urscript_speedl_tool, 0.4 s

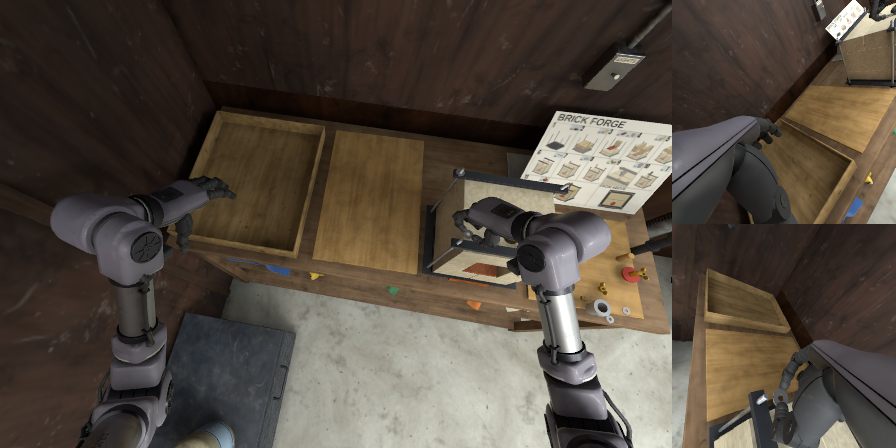R 305 635 229, 0 100 0, -57 -1 82, 8, tips 15 29 109, 22 59 110, 5 45 64, -12 42 57, -28 39 52. L -271 573 234, 0 100 0, -50 0 -87, 96, tips 15 25 117, 27 -118 116, 5 -119 117, -17 -119 114, -42 -113 95. Base. Head 0 68. Camera 934, 0 93 37, 100 0 0

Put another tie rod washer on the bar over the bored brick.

speedl(in_tool([0.030, -0.005, 0.011, 0.00, 0.00, 0.00]), a=5) # right
rq_move(255) # right
set_thumb([0.000, 0.000, 0.000]) # right
set_index([0.000, 0.000, 0.000]) # right
set_middle([0.000, 0.000, 0.000]) # right
set_ring([0.000, 0.000, 0.000]) # right
set_little([0.000, 0.000, 0.000]) # right
speedl(in_tool([0.000, 0.000, 0.000, 0.00, 0.00, 0.00]), a=5) # left
rq_move(0) # left
set_thumb([0.000, 0.000, 0.000]) # left
set_index([0.000, 0.000, 0.000]) # left
set_middle([0.000, 0.000, 0.000]) # left
set_ring([0.000, 0.000, 0.000]) # left
set_little([0.000, 0.000, 0.000]) # left
set_base([0.000, 0.001, 0.000])
set_head([0.00, 0.00])
